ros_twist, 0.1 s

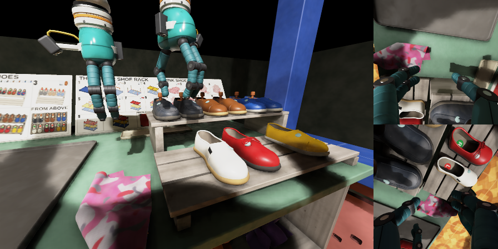R 500 22 197, 0 0 -100, -64 -76 0, 60, tips 0 -39 145, 12 38 146, -12 39 147. L 490 174 160, 9 2 -100, 90 42 9, 62, tips 0 40 145, 12 -39 146, -12 -40 146. Base. Head 0 15. Camera 189 0 202, 97 0 -26, 0 -100 0

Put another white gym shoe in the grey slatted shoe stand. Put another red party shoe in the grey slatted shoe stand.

right_twist: {linear: {x: -0.049, y: 0.264, z: 0.020}, angular: {x: 0.03, y: 0.01, z: 1.24}}
right_gripper: {position: 0.061}
right_thumb: {thumb_x: 0.000, thumb_y: 0.000, thumb_z: 0.000}
right_index: {index_x: 0.000, index_y: 0.000, index_z: 0.000}
right_middle: {middle_x: 0.000, middle_y: 0.000, middle_z: 0.000}
left_twist: {linear: {x: -0.033, y: 0.234, z: -0.085}, angular: {x: -0.11, y: 0.10, z: 1.60}}
left_gripper: {position: 0.063}
left_thumb: {thumb_x: 0.000, thumb_y: 0.000, thumb_z: 0.000}
left_index: {index_x: 0.000, index_y: 0.000, index_z: 0.000}
left_middle: {middle_x: 0.000, middle_y: 0.000, middle_z: 0.000}
cmd_vel: {linear: {x: 0.000, y: 0.000}, angular: {z: 0.00}}
head: {pan: 0.00, tilt: 0.00}
